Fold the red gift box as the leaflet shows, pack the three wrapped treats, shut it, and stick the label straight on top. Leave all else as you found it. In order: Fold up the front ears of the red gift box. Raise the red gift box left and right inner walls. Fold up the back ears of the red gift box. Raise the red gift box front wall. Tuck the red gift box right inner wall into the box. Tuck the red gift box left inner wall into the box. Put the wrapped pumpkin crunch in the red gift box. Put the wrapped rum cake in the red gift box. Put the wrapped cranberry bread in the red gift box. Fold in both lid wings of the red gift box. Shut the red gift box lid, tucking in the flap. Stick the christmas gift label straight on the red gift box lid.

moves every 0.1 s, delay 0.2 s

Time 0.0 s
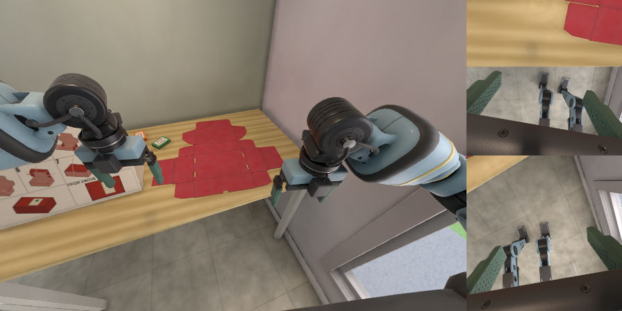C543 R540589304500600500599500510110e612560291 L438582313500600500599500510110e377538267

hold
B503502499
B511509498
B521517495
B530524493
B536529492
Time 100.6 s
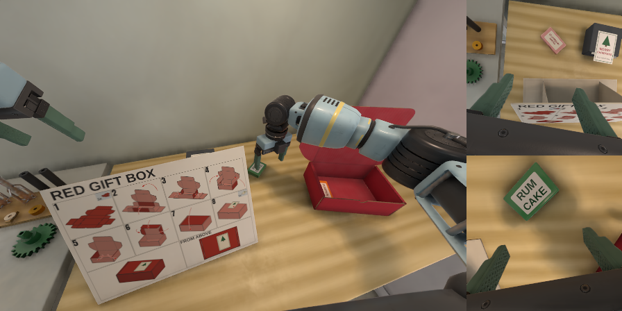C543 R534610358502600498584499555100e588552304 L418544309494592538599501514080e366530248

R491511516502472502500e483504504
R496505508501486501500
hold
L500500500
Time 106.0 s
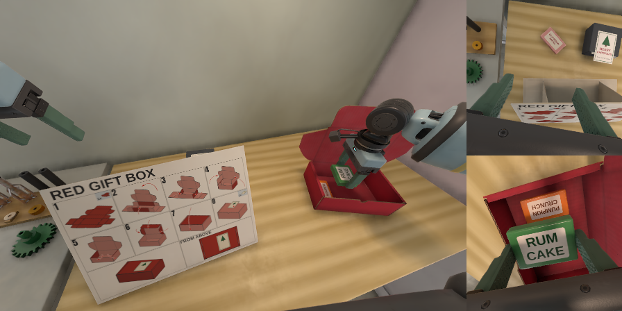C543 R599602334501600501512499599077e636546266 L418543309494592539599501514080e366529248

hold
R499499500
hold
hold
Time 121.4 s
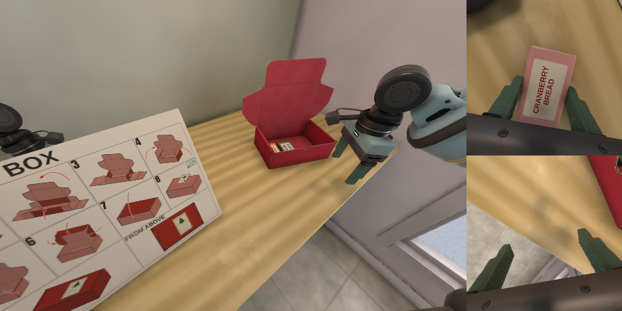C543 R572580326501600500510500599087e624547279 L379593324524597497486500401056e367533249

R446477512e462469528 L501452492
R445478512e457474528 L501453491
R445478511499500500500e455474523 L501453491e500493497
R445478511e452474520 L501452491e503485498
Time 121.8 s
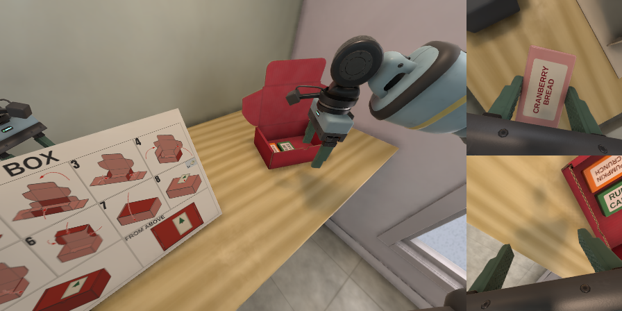C543 R548570332500600500511500599087e608534292 L379573321524597497486500401056e367526245

R458482509e462481513 L500463494e504483497
R480492504 L501482497e503490499
hold
L501500500
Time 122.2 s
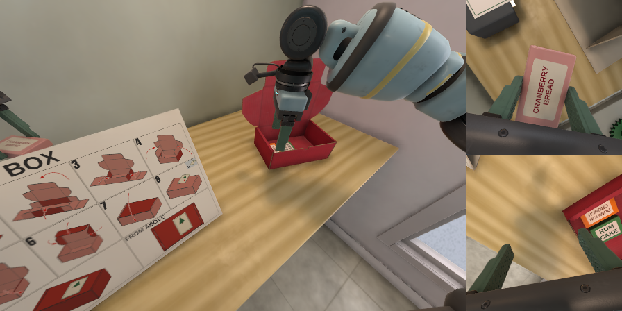C543 R529562336501600499511501599087e592526298 L380555318524597497486500401056e368521245

hold
hold
hold
R500496500e500504501 L500496500e499505503
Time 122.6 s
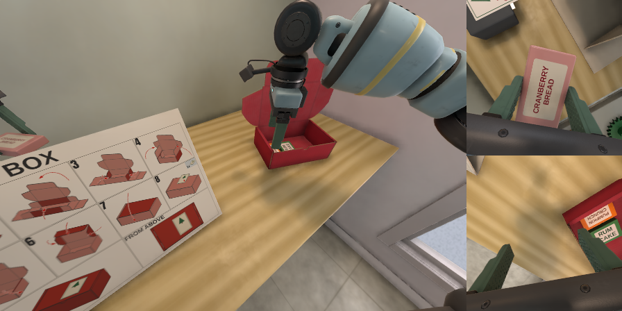C543 R528561336501600500511500599087e592526298 L380555318524597497486500401056e368520245

R500489500501500501500e498506502 L500489500e499507505
R500482500e496503503 L500481500501500500500e499504506
R501476500e494497502 L500476500e501499507
R501472500e492491501 L500472500e503493507
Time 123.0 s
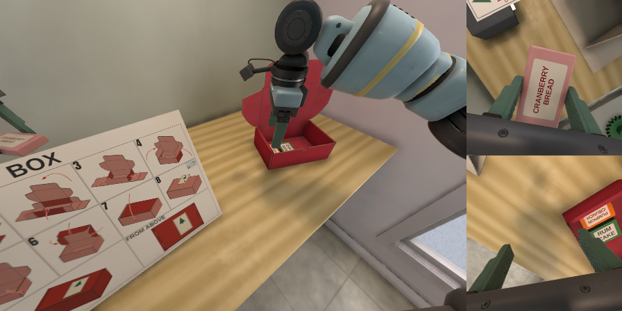C543 R528560336500600500510500599087e591530299 L380554318524597497486500401056e367525247

R500474500e493488500 L500474500e504490506
R500477500501500500500e495486499 L500477500e503488504
R500478500e496485498 L500478500e503485503
R500476500e495483498 L500476500e503480502
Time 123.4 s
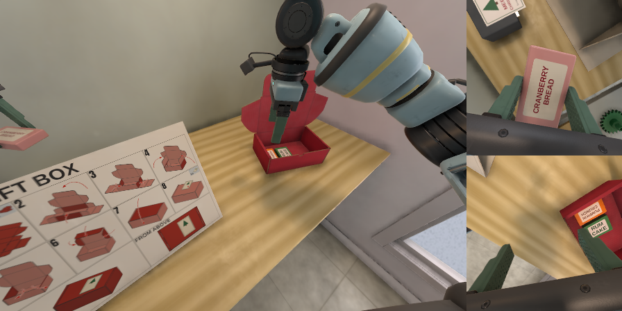C543 R528559339500600500510500599087e588534302 L379552321524597498486501401056e368530252

R500476500e495481497 L500475500e503477500
R500477500e496479496 L500476500501500500500e503476499
R501477500e496478496 L500477500e504476499
R500478500e496478495 L500479500e504477500
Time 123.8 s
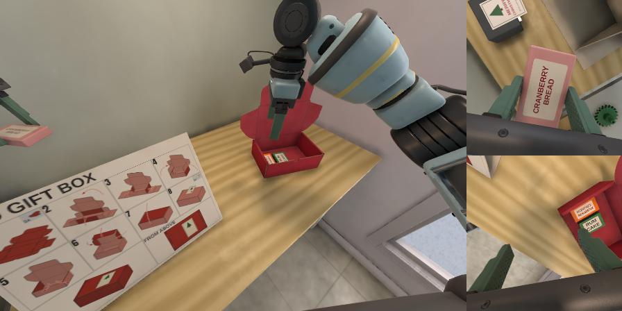C543 R528559342500600501510499599087e586537304 L379553324524597498486501401056e370532256

R500482500e496479494 L500482500499500500500e505477499
R500490501e498482493 L500489501e505479498
R500499501499500500500 L500498501
R500503501 L500503501499500500500
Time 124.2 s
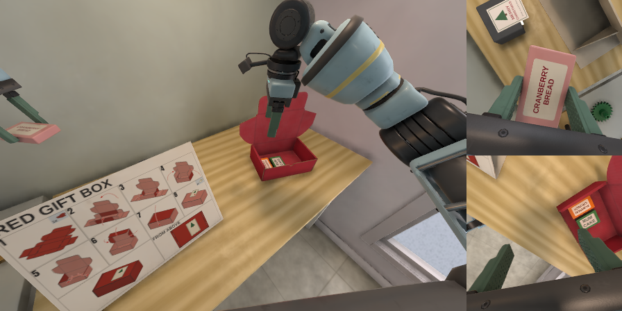C543 R527562348500600501510499599087e584540307 L378556330524597498486501401056e371534261

hold
hold
hold
hold
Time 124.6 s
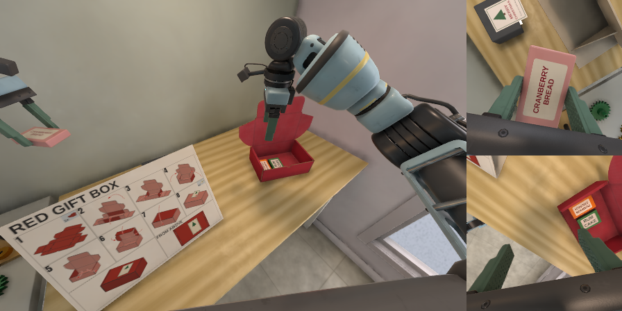C543 R527566350500600500510500599087e584543308 L378559332524597496486500401056e371536263

B500499500
B501497501
B502494502
B502491503
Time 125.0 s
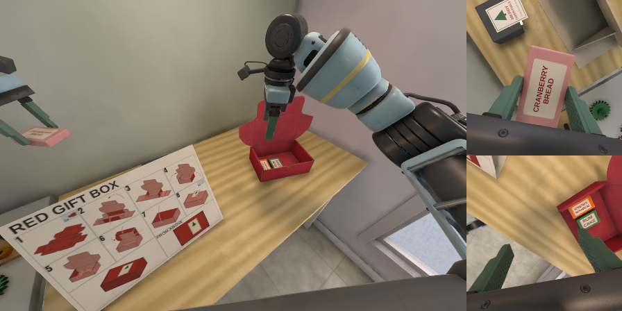C543 R527565350500600500510500599087e584543308 L378559332524597496486500401056e372536263

B503488503
R501500500 B503484504
B504481505
B505479505
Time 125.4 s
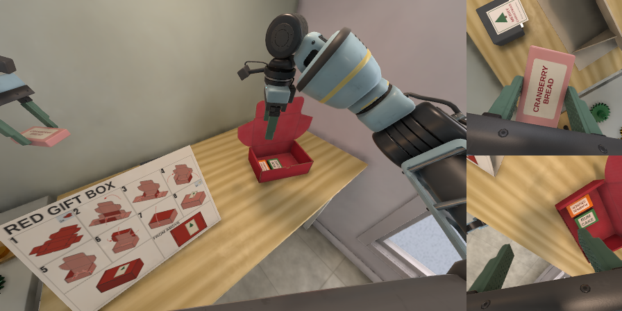C543 R527565350500600500510500599087e585542309 L378559332524597497486500401056e372536263

B506477506
B506474507
B507472508
B507470508
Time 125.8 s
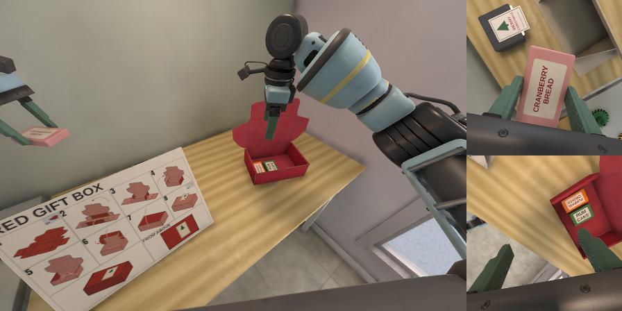C543 R527565350500600500510500599087e585543309 L378559332524597497486500401056e373536263

B507468508
B508466509
B509464509
B509463510
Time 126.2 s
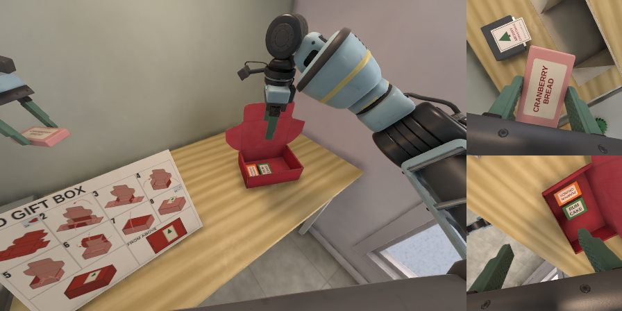C543 R527565350500600500510500599087e586543309 L378559332524597497486500401056e373536263

B509462510
B509461510
B509461510
B510461511
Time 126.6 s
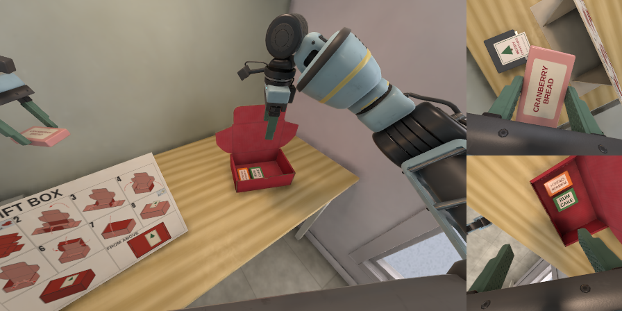C543 R527565350500600500510500599087e586542309 L378559332524597497486500401056e373536263

B510460511
B509460511
B509460510
B509461510
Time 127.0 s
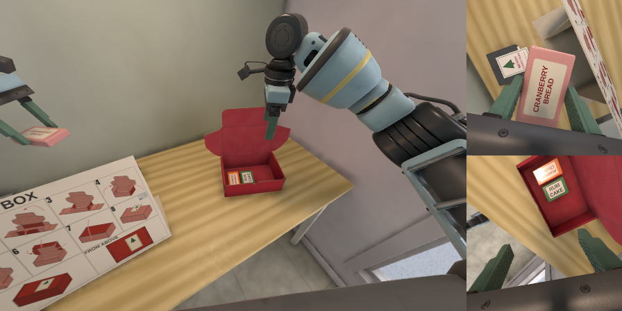C543 R527565350500600500510500599087e586542309 L378559332524597497486500401056e373536263

B509462510
B509463510
B509464510
B509465509
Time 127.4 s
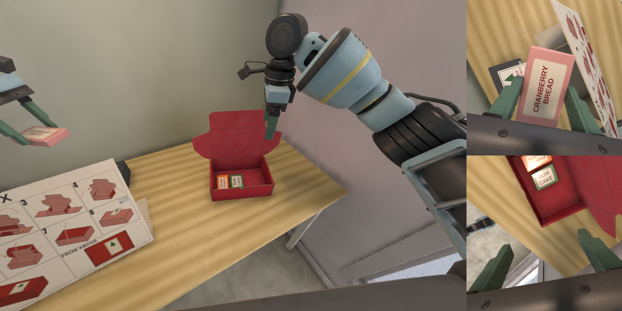C543 R527565350500600500510500599087e586542309 L378559332524597497486500401056e373536263

B508467509
B507469508
B506471508
B506474507
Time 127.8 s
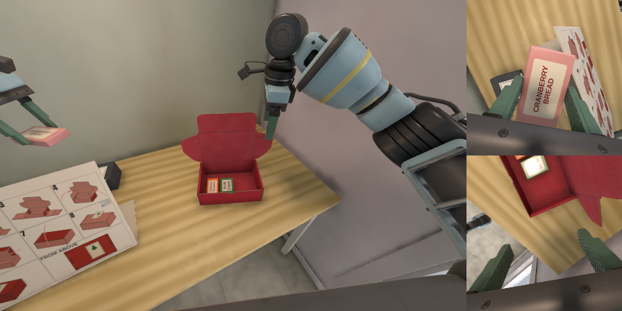C543 R527565350500600500510500599087e585542309 L378559332524597497486500401056e372536263

B506476506
B505478505
B505481505
B504484505
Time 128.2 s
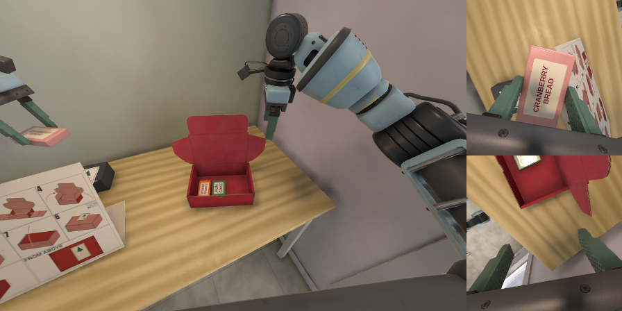C543 R527565350500600500510500599087e585543309 L378559332524597497486500401056e372536263

B503487504
B502490503
B502493502
B501496501
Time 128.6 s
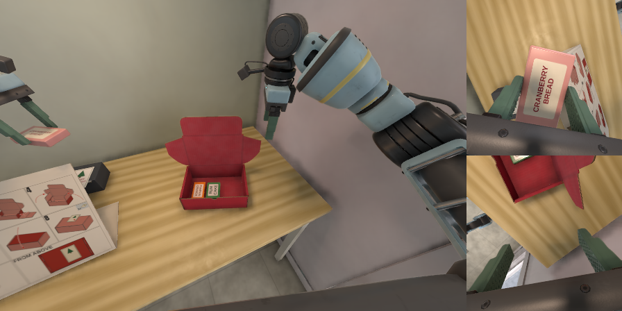C543 R527565350500600500510500599087e584542308 L378559332524597497486500401056e371536263

hold
hold
L521506502500490500500e496500494
L544512506500481500500e495503493
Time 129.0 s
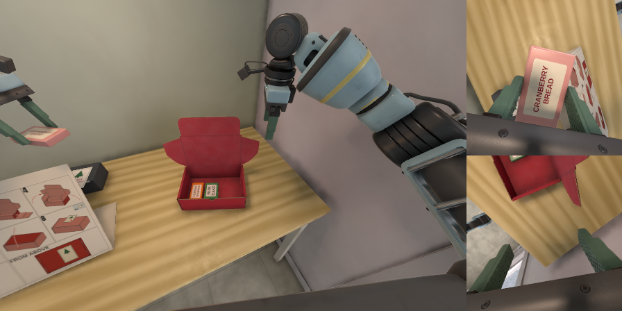C543 R527565350500600500510500599087e584542308 L378559332524597497486500401056e371536263

L554516507500478500500e497507497
L553516507500477500500e500508502
L552519507500477500500e502508504
L552520507500478500500
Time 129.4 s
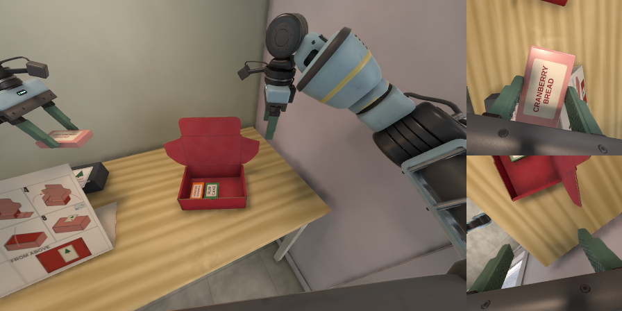C543 R527565350500600500510500599087e584543308 L395564334523597503512500401056e370538262

L551521507500479500500
L551523506500479500500
L551524506500479500500
L550524506500479499500
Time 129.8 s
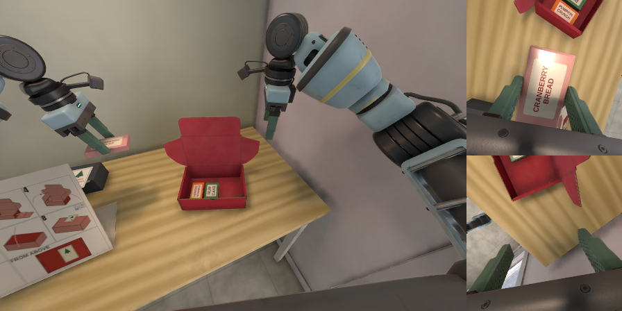C543 R527565350500600500510500599087e584543308 L417573337520597510543501410056e373542266

L549524507500480499500
L549525507500480500500
L548526506500480500500
L548527506500480499500
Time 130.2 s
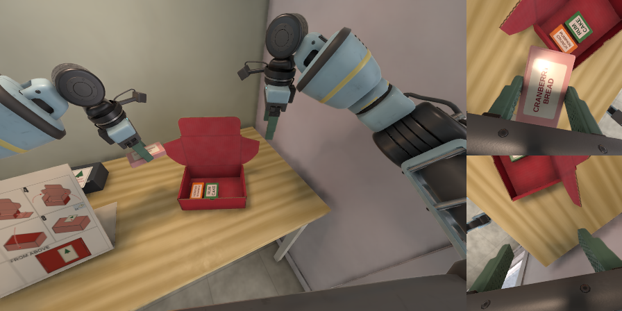C543 R527565350500600500510500599087e584542308 L439584340516597516568501427056e382545276

L548527506501480499500
L548527506501480500500e535509523
L547527506500480500500e538508522
L547527506500479499500e541511521
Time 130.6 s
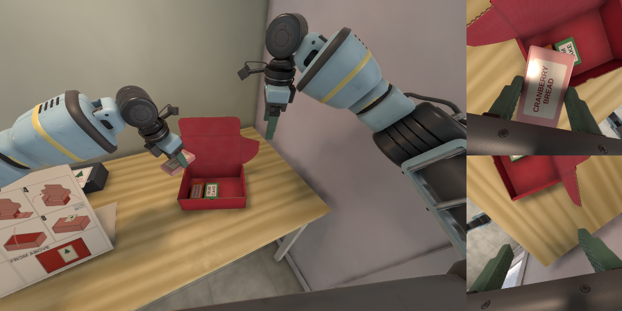C543 R527565350500600500510500599087e584542308 L460595343510597521587501450056e395550286

L547529506500479499500e543514518
L547528506500479499500e547514516
L547526507500478499500
L543526506500479499500
